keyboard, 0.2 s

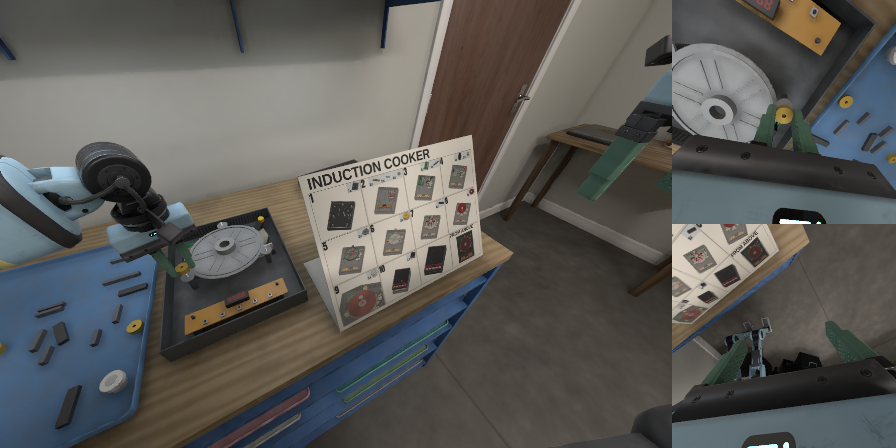R 380 148 249, 0 100 0, 99 0 13, 110. L -313 358 288, 0 100 0, -74 0 -67, 22. Base. Camera 1303, 0 65 76, 100 0 0

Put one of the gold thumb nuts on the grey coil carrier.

L> f4 w1 x22
